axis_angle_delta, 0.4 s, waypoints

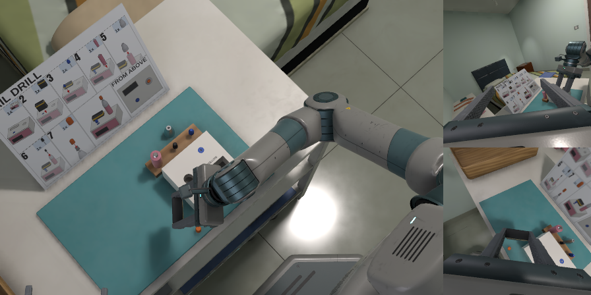R 501 123 159, 34 36 -87, 73 -68 0, 60. L 489 414 388, 70 -71 -7, -70 -68 -21, 128. Camera 178 327 1721, 22 -23 -95, -72 -70 1

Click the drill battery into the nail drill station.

right position: 1.5 -8.9 2.0; rotation: 0.01 0.01 -1.00 28.0; gripper: 4.9
left position: 0.0 0.0 0.0; rotation: 0.89 -0.31 0.34 0.1
